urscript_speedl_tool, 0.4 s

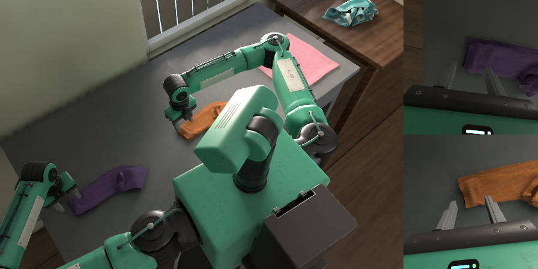R -86 1012 745, 5 100 4, 74 -7 67, 54. L -454 1014 431, 4 100 4, 73 -6 68, 54. Base. Camera 1842, -1 83 56, 100 2 0

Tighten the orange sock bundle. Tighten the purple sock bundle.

speedl(in_tool([0.001, -0.005, 0.004, 0.00, 0.00, -0.01]), a=5) # right
rq_move(130) # right
speedl(in_tool([0.001, -0.007, 0.004, 0.00, 0.00, -0.02]), a=5) # left
rq_move(131) # left
set_base([0.000, 0.000, 0.000])
